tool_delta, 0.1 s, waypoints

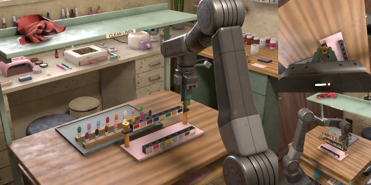R 169 587 1282, 0 100 0, 31 0 -95, 26. Base. Camera 706, -1 39 92, 100 3 0

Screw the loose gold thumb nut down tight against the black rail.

R500500500500500603490 B500501500
